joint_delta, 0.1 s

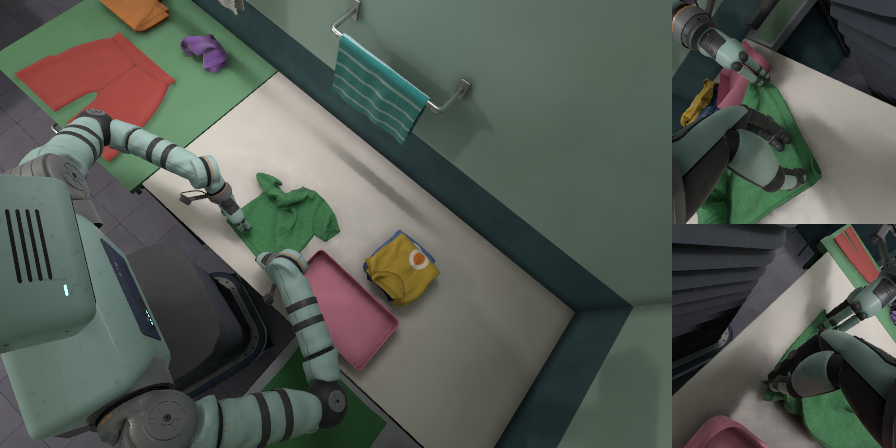R joints 60 39 -70 111 93 -77 -5, 349 -29 26, 6 -20 -98, -27 94 -21, 0, tips 12 34 105, 18 41 105, 3 40 106. L joints 19 55 -39 126 78 -67 -3, 331 145 13, 1 0 -100, -27 96 -1, 33, tips 12 -16 104, 18 -62 105, 3 -62 105. Torso joints 226. Base. Camera 323 -230 1037, 24 22 -95, 85 -52 10

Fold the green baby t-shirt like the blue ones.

R501500500499501499500500t507538476i496476485m502485491 L502498497495500498500499t500499500i500500500m500501500 B500500500
